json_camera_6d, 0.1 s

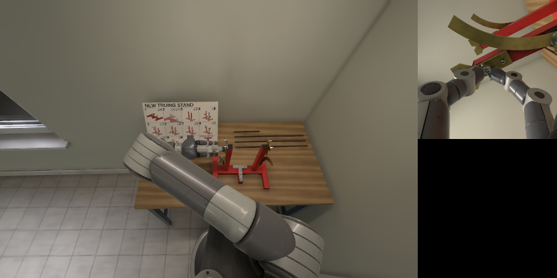R 49 47 838, 100 0 -1, 1 4 100, 8, tips 0 -16 176, 30 123 158, 0 14 178, -30 126 156. Base. Camera 980, 0 -55 -83
{"arm": {"position": [0.049, 0.047, 0.838], "rotation": [-0.004, 0.999, -0.045, 0.007, 0.045, 0.999], "gripper": 0.008, "thumb": [0.000, -0.016, 0.176], "index": [0.030, 0.123, 0.158], "middle": [0.000, 0.014, 0.178], "ring": [-0.030, 0.126, 0.156]}, "base": [0.000, 0.000, 0.000]}

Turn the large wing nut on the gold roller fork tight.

{"arm": {"position": [0.056, 0.048, 0.838], "rotation": [-0.003, 0.982, 0.188, 0.006, -0.188, 0.982], "gripper": 0.008, "thumb": [0.000, -0.016, 0.175], "index": [0.030, 0.126, 0.156], "middle": [0.000, 0.014, 0.177], "ring": [-0.030, 0.126, 0.156]}, "base": [0.000, 0.000, 0.000]}
